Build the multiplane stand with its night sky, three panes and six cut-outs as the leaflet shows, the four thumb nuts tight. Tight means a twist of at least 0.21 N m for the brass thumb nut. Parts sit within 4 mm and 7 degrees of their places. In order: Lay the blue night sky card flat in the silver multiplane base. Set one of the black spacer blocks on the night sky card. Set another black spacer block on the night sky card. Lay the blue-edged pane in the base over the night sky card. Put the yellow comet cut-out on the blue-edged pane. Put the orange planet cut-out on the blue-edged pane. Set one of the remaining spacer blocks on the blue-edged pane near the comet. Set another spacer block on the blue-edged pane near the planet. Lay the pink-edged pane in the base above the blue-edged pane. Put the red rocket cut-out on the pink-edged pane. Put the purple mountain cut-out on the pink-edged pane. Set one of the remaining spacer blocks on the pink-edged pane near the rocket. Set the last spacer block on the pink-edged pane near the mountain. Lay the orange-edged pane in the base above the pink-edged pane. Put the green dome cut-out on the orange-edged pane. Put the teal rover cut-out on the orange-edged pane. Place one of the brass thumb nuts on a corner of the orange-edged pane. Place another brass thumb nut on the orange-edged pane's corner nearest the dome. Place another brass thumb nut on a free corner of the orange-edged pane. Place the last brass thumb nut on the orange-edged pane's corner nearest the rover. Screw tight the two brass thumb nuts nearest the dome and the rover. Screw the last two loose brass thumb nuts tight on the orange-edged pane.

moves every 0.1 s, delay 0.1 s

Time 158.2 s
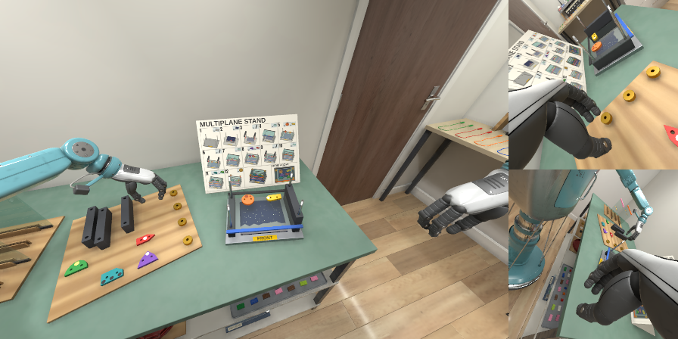C540 R597582299500600500400500505026t516526625i524567626m506568626e633544233 L411613349499600499410499457038t515480624i524426625m506427625e376552274 E504539

L450517498501496500500
L458514498500496500500
L468511499
L483506500500499500500
L495502500
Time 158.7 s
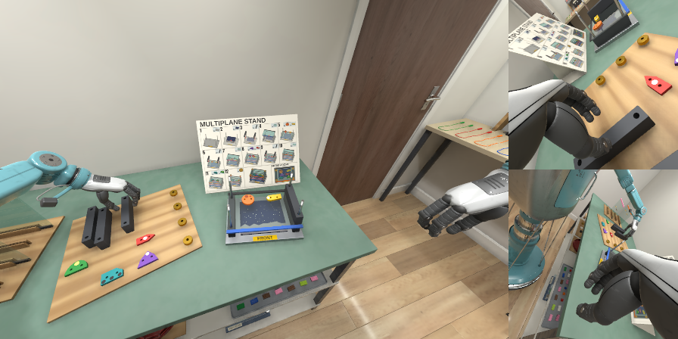C540 R597582299500600500400500505026t516526625i524567626m506568626e634544233 L387621349500600500412500452038t515480624i524426625m506427625e377556273 E504539

hold
hold
L500500500
hold
L500506500
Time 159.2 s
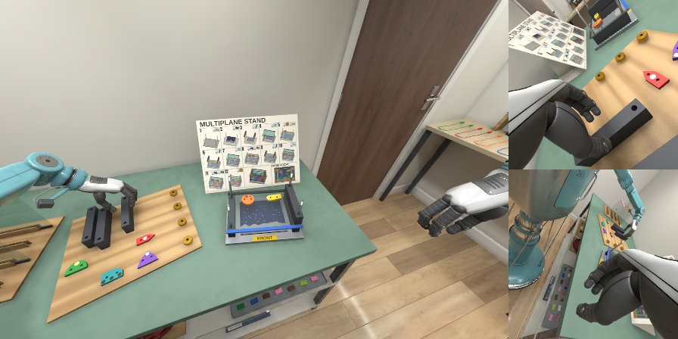C540 R597582299500600500400500505026t516526625i524567626m506568626e633543233 L385622349500600500413500451038t515480624i524426625m506427625e377556273 E504539

L500515500e504503505
L500520501
L500518501
L501513500
hold
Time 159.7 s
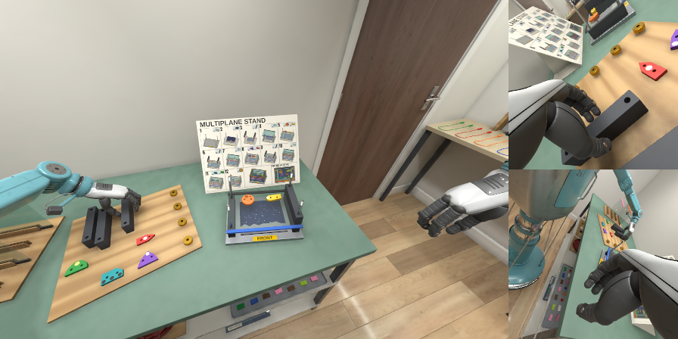C540 R597582299500600500400500505026t516526625i524567626m506568626e633544233 L385630349500600500413500451038t515480624i524426625m506427625e379559276 E504539

L500501500
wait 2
Lt500495500i500504500m500505500
hold
Lt500495500i500504500m500505500
Lt500496500i500504500m500505500
